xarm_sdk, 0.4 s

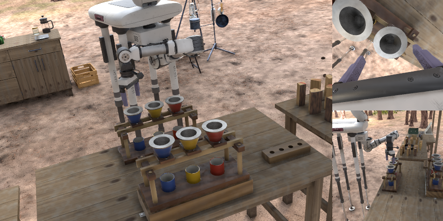R 514 -333 307, 0 0 -100, 54 -84 0, 110. Base. Camera 1988 -958 1010, -79 43 -45, 53 84 -12
arm.set_servo_cartesian([513.6, -333.1, 307.1, 179.9, 0.0, 32.9])
arm.set_gripper_position(848)
base.move(0.0, 0.0, 0.0)

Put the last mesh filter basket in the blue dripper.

arm.set_servo_cartesian([475.2, -286.6, 345.8, 180.1, 0.1, 32.9])
base.move(0.0, -0.2, 0.0)
